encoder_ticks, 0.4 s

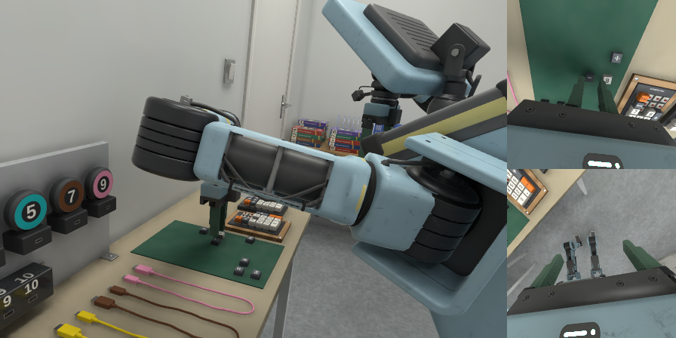R joints 152 43 -81 129 -55 98 -90, 330 -156 233, 0 0 -100, 0 -100 0, 110. L joints 137 41 -108 105 -82 79 85, 515 203 39, 0 0 -100, 42 -91 0, 25. Torso joints 318. Base. Camera -35 717 398, 64 -72 -27, -73 -68 10
3782,2538,1124,3513,1425,3162,1023,110,3606,2520,814,3237,1118,2944,3016,25,318,0,0,2048

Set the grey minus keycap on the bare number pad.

3782,2538,1124,3513,1425,3162,1024,110,3600,2525,809,3235,1111,2941,3040,25,318,0,0,2048
